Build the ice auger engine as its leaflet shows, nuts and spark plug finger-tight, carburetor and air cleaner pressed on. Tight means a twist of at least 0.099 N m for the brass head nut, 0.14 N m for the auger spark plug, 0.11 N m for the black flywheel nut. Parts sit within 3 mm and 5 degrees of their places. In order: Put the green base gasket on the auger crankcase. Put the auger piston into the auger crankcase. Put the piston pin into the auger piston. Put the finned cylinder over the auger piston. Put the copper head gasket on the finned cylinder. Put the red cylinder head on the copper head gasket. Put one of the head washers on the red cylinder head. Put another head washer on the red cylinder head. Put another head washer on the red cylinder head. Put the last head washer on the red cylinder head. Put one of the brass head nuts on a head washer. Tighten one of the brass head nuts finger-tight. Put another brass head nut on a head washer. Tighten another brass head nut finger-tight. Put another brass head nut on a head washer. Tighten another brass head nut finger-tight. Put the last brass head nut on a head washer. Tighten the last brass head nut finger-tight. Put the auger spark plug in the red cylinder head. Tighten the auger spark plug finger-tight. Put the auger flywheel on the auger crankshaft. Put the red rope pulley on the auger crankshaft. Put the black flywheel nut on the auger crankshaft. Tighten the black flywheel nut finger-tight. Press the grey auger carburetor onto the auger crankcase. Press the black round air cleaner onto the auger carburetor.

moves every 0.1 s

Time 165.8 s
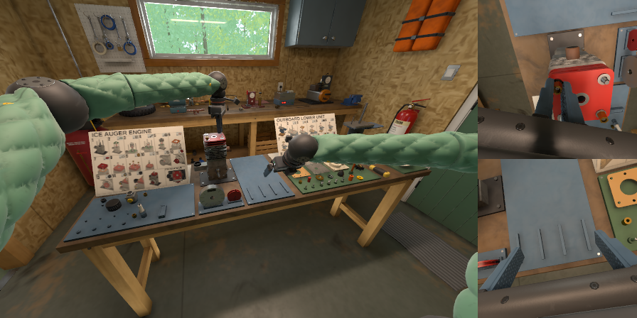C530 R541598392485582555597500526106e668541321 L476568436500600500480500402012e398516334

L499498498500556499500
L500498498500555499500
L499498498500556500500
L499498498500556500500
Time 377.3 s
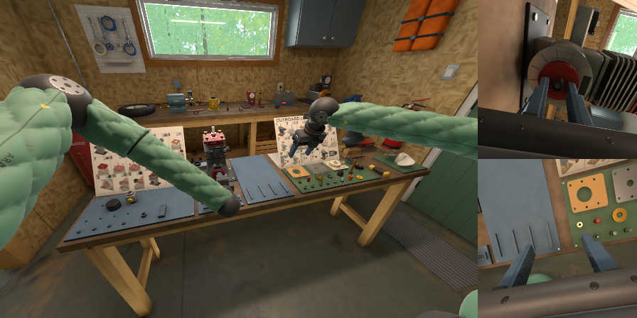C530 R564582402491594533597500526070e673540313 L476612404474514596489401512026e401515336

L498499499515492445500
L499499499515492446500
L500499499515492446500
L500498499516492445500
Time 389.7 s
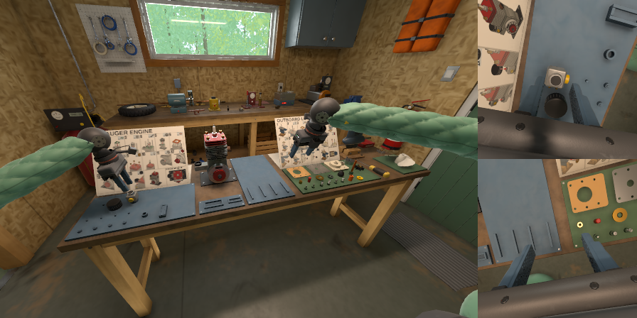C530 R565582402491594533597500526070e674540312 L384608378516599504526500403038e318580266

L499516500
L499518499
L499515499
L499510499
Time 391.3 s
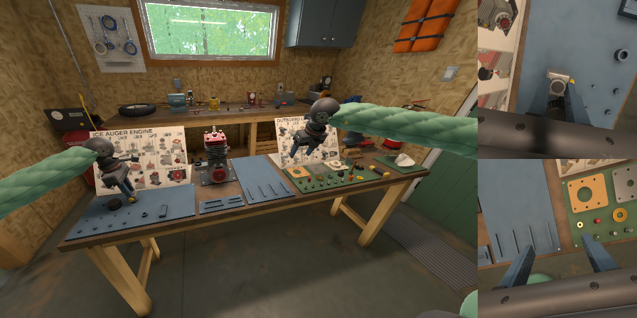C530 R565582402491594533597500526070e674539312 L384616379516599505526500403023e318583265

L501481500
L505474502
L510473505
L519470512e511490527
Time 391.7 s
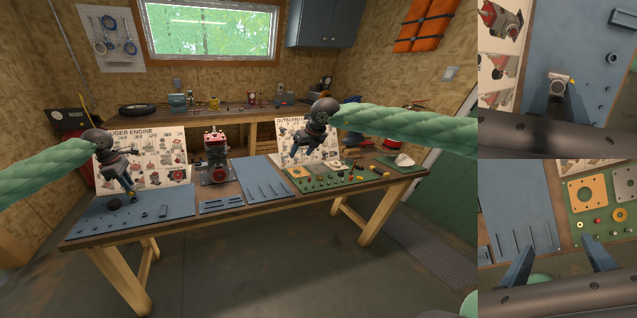C530 R565582402491594533597500526070e674540312 L385609380516599505526500403023e319581268

L529467518
L536470522
L539474524
L540477525
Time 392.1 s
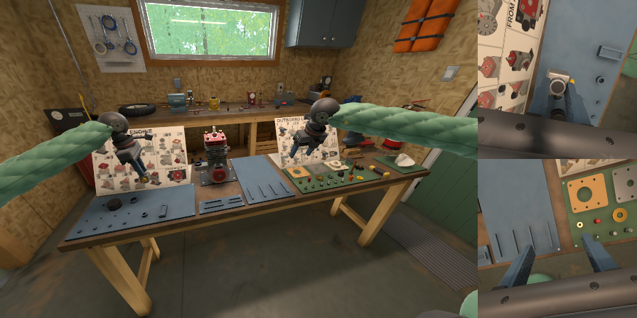C530 R565582402491594533597500526070e674539312 L400595389516599504526500403023e327576284

L542480526
L542483527e531493542
L543486526e532492540
L543488526
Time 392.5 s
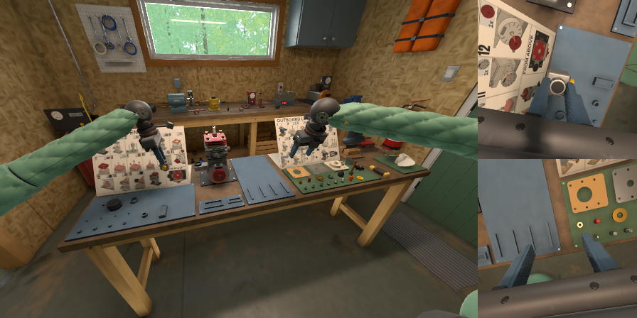C530 R565582402491594533597500526070e674539312 L419588401516599504526500403023e339573301

L543492527
L544495527
L541498525
L537502522
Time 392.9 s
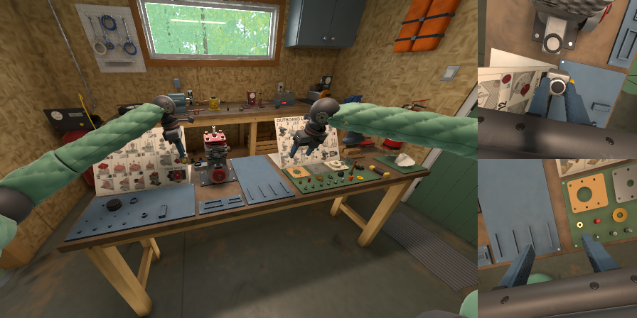C530 R565582402491594533597500526070e674539312 L437587413516599504526500403023e354571316

L530504518
L521504512e522501516
L513502508e515498511
L505500503e509501506
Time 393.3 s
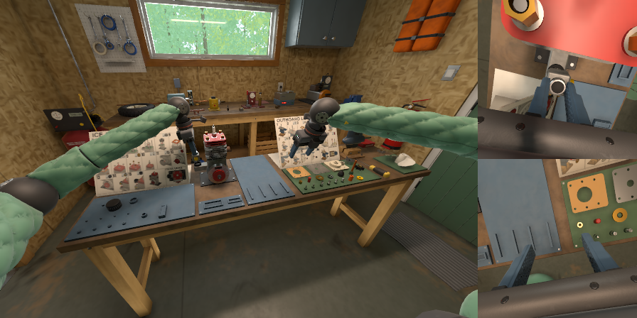C530 R564582401491594533597500526070e674539312 L447589419516599504526500403023e362571322

hold
hold
hold
L499503499
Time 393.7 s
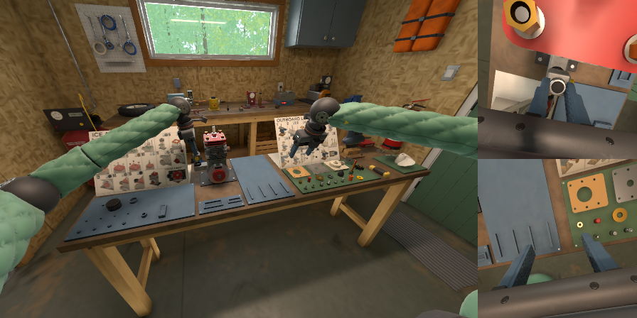C530 R564582401491594533597500526070e674539312 L447589420516599505526500403023e362571322

L499507499500501500500
L499507498
L499506498
L500506499
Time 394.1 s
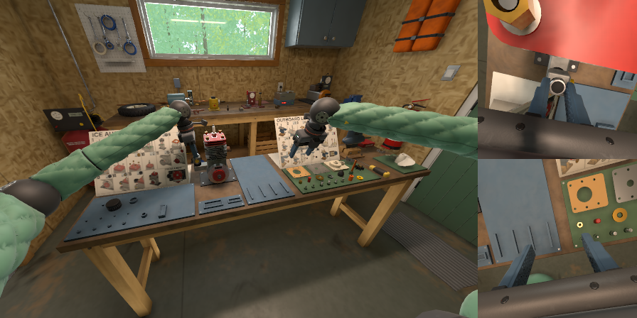C530 R564582401491594533597500526070e674539312 L447593420516599504525500403023e362573322

L500505499
L500502499
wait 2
L499503499
L499506499
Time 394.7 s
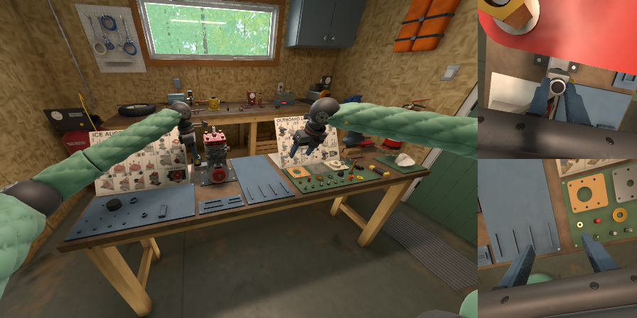C530 R564582402491594533597500526070e674539312 L447594420516599504525500403023e362574322

L499508499
L499511499
L499513499
L499514499
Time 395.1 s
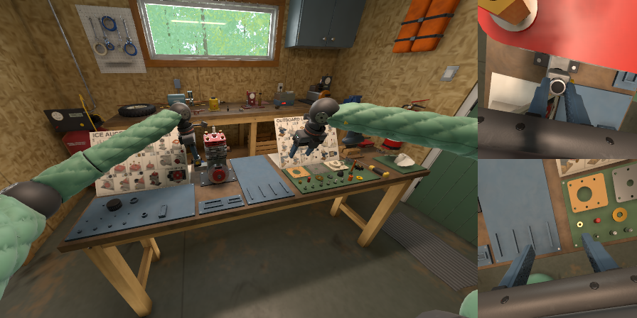C530 R564582402491594533597500526070e673539313 L447594421517598505525501403023e362575323

L499515499
hold
hold
L500511499
L500507499
